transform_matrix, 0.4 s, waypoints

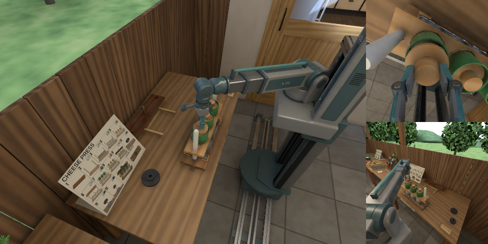R 508 372 265, 0 0 -100, 49 -87 0, 39. Base. Camera 339 1064 1030, 25 -64 -73, -94 -35 -1
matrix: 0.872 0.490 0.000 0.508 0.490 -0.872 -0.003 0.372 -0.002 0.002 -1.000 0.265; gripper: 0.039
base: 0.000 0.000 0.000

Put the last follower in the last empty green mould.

matrix: 0.872 0.490 0.000 0.508 0.490 -0.872 -0.002 0.372 -0.001 0.002 -1.000 0.237; gripper: 0.000
base: 0.000 -0.001 0.000
